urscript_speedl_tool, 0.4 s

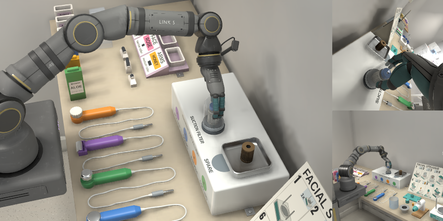R 121 886 924, 1 100 0, 11 0 -99, 49, tips 12 8 104, 18 69 105, 4 70 105. Base. Camera 960, -1 70 72, 100 1 0

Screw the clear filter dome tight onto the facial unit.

speedl(in_tool([0.000, 0.001, 0.001, 0.00, 0.01, 0.01]), a=5)
rq_move(146)
set_thumb([0.000, 0.000, 0.000])
set_index([0.000, 0.000, 0.000])
set_middle([0.000, 0.000, 0.000])
set_base([0.000, 0.000, 0.000])
